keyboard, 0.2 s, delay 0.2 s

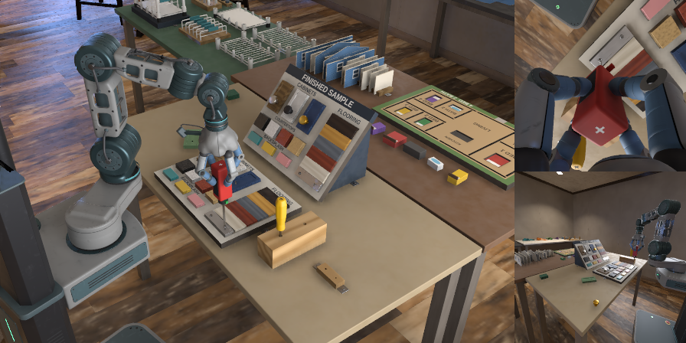R -108 920 1274, 3 100 0, 82 -2 57, 35, tips 0 -27 156, 27 0 156, 0 27 157, -27 0 156. Base. Camera 1137, -1 58 82, 100 1 0

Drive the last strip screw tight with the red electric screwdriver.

> s1 x15
